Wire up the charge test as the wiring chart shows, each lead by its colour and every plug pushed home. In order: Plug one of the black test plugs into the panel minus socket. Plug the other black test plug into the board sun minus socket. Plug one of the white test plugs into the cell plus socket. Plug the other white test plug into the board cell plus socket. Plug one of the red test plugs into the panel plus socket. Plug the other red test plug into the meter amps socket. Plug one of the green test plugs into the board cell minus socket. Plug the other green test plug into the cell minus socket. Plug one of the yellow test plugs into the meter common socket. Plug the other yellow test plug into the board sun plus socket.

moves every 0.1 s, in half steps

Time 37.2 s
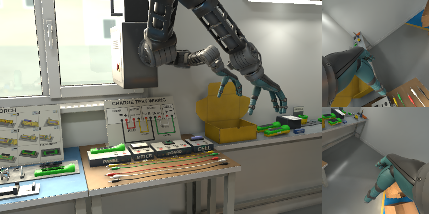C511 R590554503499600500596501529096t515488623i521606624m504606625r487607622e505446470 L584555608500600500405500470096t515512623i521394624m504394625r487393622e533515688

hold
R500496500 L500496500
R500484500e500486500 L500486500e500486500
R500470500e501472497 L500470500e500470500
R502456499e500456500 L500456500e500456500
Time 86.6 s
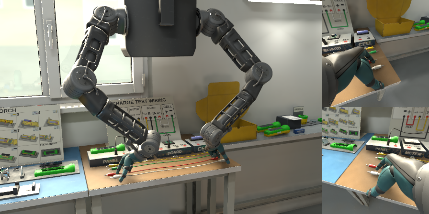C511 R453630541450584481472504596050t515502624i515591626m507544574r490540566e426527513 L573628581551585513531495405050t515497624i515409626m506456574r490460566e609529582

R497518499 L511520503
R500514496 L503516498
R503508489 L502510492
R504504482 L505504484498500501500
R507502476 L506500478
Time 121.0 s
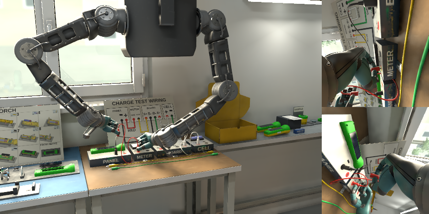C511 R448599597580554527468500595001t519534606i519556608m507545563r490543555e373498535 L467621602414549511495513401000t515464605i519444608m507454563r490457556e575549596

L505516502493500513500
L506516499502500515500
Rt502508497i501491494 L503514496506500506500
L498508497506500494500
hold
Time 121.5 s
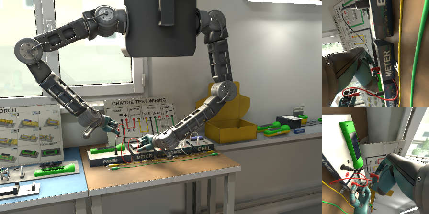C511 R447599597580554527468500595001t520534606i519556607m507545563r490543555e373498535 L468622602411544511495513401000t515464605i519444608m507454563r490457556e574549596

hold
hold
L501504497t502489495i502511494
L501498497501500502500t500499500i500502500
L501496497t500502500i500498500
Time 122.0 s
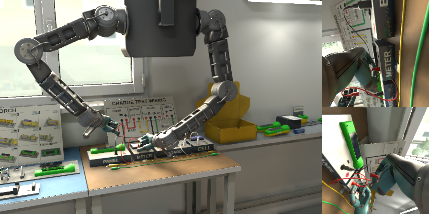C511 R447599597580554527468500595001t520534606i519556607m507545563r490543555e373498535 L468622602412545511495514401001t515465606i518443608m507454563r490457556e574549596

R502500499501498497500 L501492497t500504500i500497500
R503504498503494498500 L508486498t500509499i499491499m500501502r500501502
R508508498507488496500 L521478497497500499500t501508502i499490499m500502506r500502506
R514514497510482497500 L536464494494500497500t502503500i499493499m500502507r500503507
R516518496513476495500 L540450494490498494500i500499500m500501507r500502506
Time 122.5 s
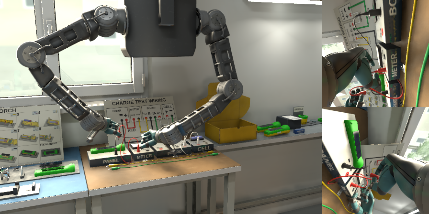C511 R449600597578551536461496592001t520534606i519556607m507545563r490543555e376502532 L472617601412546510495512401014t516474607i517432608m507457568r490459561e581547597

R518520495515472494500 L531440499489490492500m500500505r500501504
R519522496515472494500 L519438510489482492500
R517530502513476495500 L504444519492474493500m500500502
R517538502510482497500 L491456525494470497500t500500501r500500501
R511542503505490497500 L488468523496472497500
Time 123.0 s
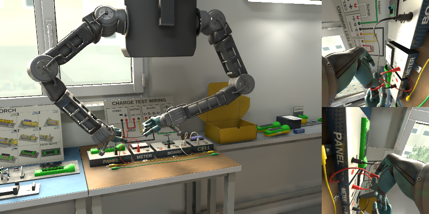C511 R453608598570541559441488579001t520534607i519556607m507545563r490543555e388515527 L475602603415552488515502401013t517473606i517433608m507457574r490460566e597542604

R507542505502496499500 L489476518497478499500
R505534504t499510495i502491496 L491482509497486499500
R503524501t499512494i502489495 L495488507497490499500
R502514499i502490495 L496494505
R500508500t500510495 L497498504500496500500
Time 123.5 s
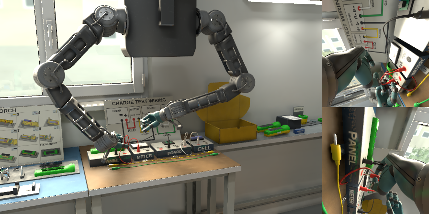C511 R454615599570540559440488579001t518535606i519556608m507545563r490543555e393521528 L474599605418553478526500403013t517473607i517433608m507457574r490460566e599540610

R500504500
hold
hold
hold
R500502500
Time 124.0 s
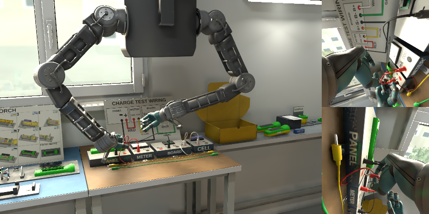C511 R454615599570541559440488579001t518534606i519556608m507545563r490543555e393521528 L474599605418553478526501404013t517473607i517433608m507457574r490460566e599540610

R500506500497500499500
R501508502496500500500
R499510503494500501500
R498508501
R500506500
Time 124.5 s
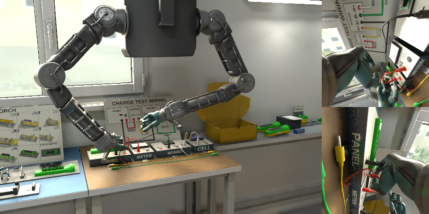C511 R454617599569543558440490579001t518534606i519556608m507545563r490543555e393522528 L474599605418553478526501404013t517473607i517433608m507457574r490460566e599540610

R500506500
R500506500
hold
R500506500
R500506500
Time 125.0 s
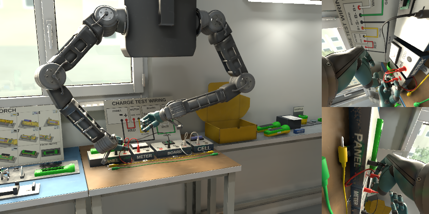C511 R454618599569543558440490579001t518534606i519556608m507545563r490543555e394523529 L474599605418553478526500404013t517473607i517433608m507457574r490460566e599540610

R500506500
R500506500t501512494i501488493
R502508499t502514493i502487492
Rt502516491i501485490
R501498497t503518490i500484489
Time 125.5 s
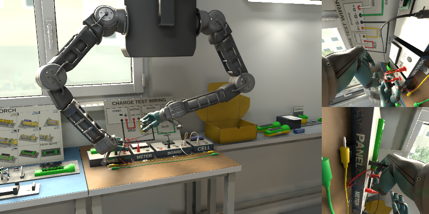C511 R454619599569543558440490579000t517535606i519556608m507545563r490543555e395523529 L474599605418553478526500404013t517473607i517433608m507457574r490460566e599540610

R500496500i503483489
Rt503518489
hold
hold
hold
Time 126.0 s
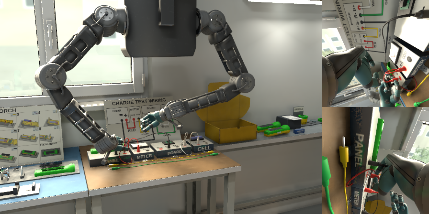C511 R454619599569543558440490579000t517535606i519555608m507545563r490543555e394523529 L474599605418553478526500404013t517473607i517433608m507457574r490460566e599540610

R502506499503500501500t503516491i503485491m500500499
R503512496505500502500t502511494i502489494m500501498r500501499
R503516496510500501500t502511495i502490495m500500499
R502516495512500500500t503513494i502488493r500500501
R503514494507500505500t503515492i501486491m500500501
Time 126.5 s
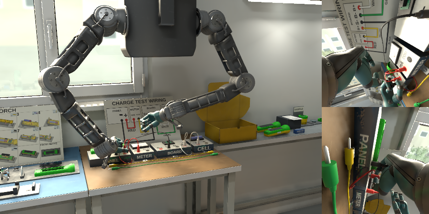C511 R454620599569540561440484579000t516535606i519556608m507545562r490544555e397526530 L474599605418553478526501404013t517473607i517433608m507457574r490460566e599540610

R506512494501500511500t504517491i503484490
R505512497493500508500t504518490i504483489
R504512500485500502500t505520488i504481487
R503512501487500493500
R499512498493500488500
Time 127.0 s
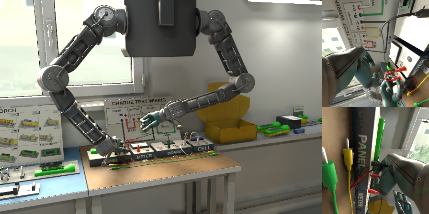C511 R454622599567546558441486579000t514536605i519555607m507546562r490544556e397525529 L473599605418552478526501404013t517473607i517433608m507457574r490460566e599540610

R498514497501500486500
R499514494508500489500
R502514495506500499500
R504514495501500506500
R504512495498500505500
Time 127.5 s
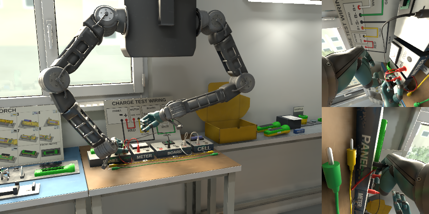C511 R454622599569541560440485579000t513536605i519555607m507546563r490544556e397526530 L473599605418553478526501404013t517473607i517433608m507457574r490460566e599540610

R504512495
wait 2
R504510495
R504506495
R504502495
R504500495
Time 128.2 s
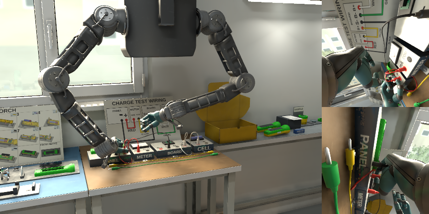C511 R454621599568542559441485579000t514536605i519555607m507546563r490544556e397526530 L474599605418553478526501404013t517473607i517433608m507457574r490460566e599540610

R504496495
R503492496
R503488496
R501484497
R500480500
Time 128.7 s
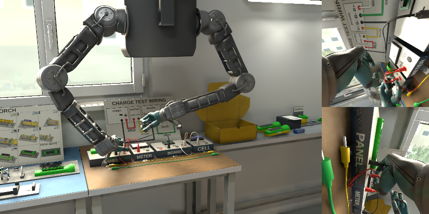C511 R454619599569542559441486579000t516536606i519555608m507546562r490544556e396524529 L474598605418553478526501404013t517473607i517433608m507457574r490460566e599540610

R500478500
R497478504497498499500t504516491i503485490r500500499
R495478507495498496500t503511495i502489494m500500499
R491482512494500494500t503509496i502490495
R491490517494500494500
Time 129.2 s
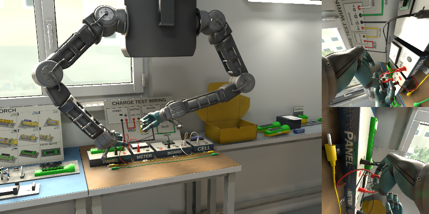C511 R453613600570542558440490579001t516535606i521556608m507546562r490544555e392520528 L474598605418553478526500404013t517473607i517433608m507457574r490460566e599540610

R489504518495500496500m500500501
R490516515
R495524507
R501528497
R506518483
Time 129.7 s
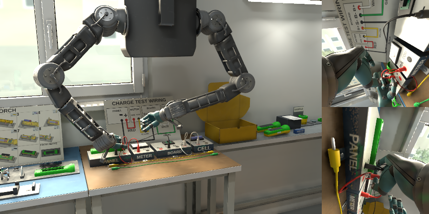C511 R452618602570542558440492579001t516535606i523555608m507546563r490544555e392522530 L474598605418553478526501404013t517473607i517433608m507457574r490460566e599540610

R508508473
R508502466t502511495m500499500r500500501
R511500466t503513493i499488492
R513496482t503515492i499486491
R510492501t504514493
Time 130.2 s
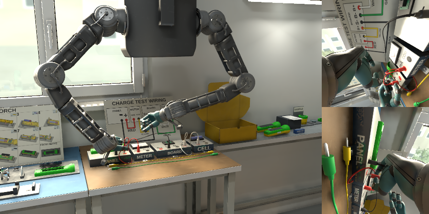C511 R454618596570542558440492579000t516535606i519556608m507545563r490544556e393522529 L474599605418553478526500404013t517473607i517433608m507457574r490460566e599540610

R505494513t503510496i502490495r500500499
R501500511
R500502509i502490494
hold
R499500503
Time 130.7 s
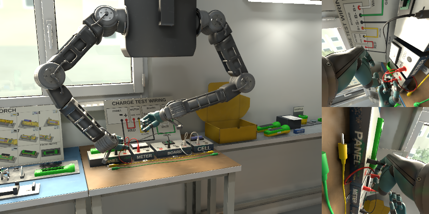C511 R455617598570542558440492579000t516535606i521556609m507545563r490544555e393522529 L474598605418553478526501404013t517473607i517433608m507457574r490460566e599540610

hold
hold
R498500501503500501500
R497500502510500501500
R497500502514500501500
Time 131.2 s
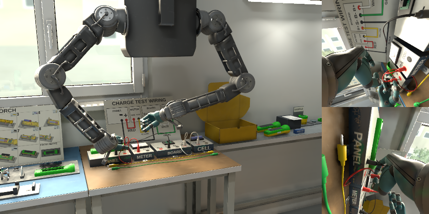C511 R454617599570540559440488579000t516535606i521556609m507545563r490544555e394523529 L474599605418553478526501404013t517473607i517433608m507457574r490460566e599540610

R497500499516500500500
R497500499513500499500
hold
R500504500
hold
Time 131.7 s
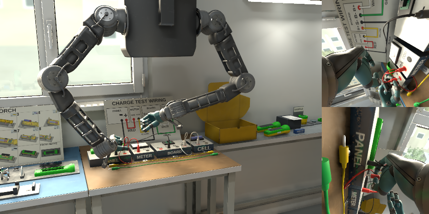C511 R454617599570535562440483578000t516535606i521556609m507545563r490544555e396525530 L474599605418553478526501404013t517473607i517433608m507457574r490460566e599540610

R500506500
hold
R500506500
R500506500
R500506500
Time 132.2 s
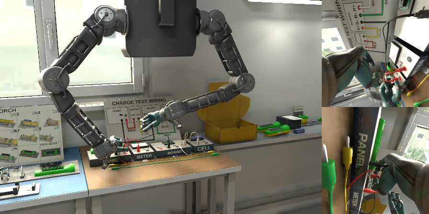C511 R454619599570535562440483578000t516535606i521556609m507545563r490544555e396526531 L474599605418553478526501404013t517473607i517433608m507457574r490460566e599540610

R500506500
R500506500t503511494i500489493r500500501
Rt503513493i500487492
Rt504515492i501485491
Rt504517491i501484489
